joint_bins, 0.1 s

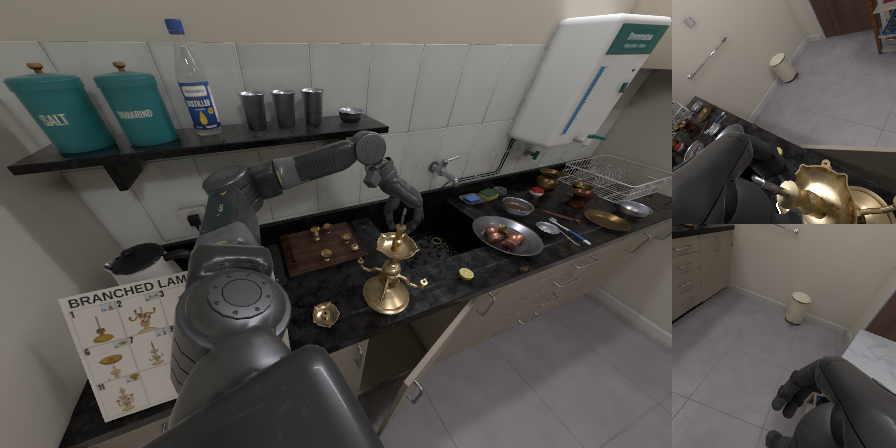R joints 87 123 -99 63 138 -69 -50, 96 -732 221, 9 32 -94, 96 -27 0, 19, tips 15 30 124, 23 64 125, 7 64 125, -10 40 66, -22 39 59. L joints 66 80 -53 103 102 -69 -22, 426 369 299, 0 0 -100, -73 68 0, 23, tips 14 -28 124, 24 -67 125, 5 -66 125, -10 -42 56, -22 -42 51. Torso joints 381. Base. Head 57 38. Camera 35 72 666, 43 66 -62, 84 -54 0

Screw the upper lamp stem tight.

128 128 128 128 128 128 128 51 128 128 128 128 128 128 128 128 128 128 128 128 128 128 128 128 130 127 141 102 127 175 62 128 128 128 128 128 128 128 128 128 128 128 128 128 128 128 128 128 128 128 128 128
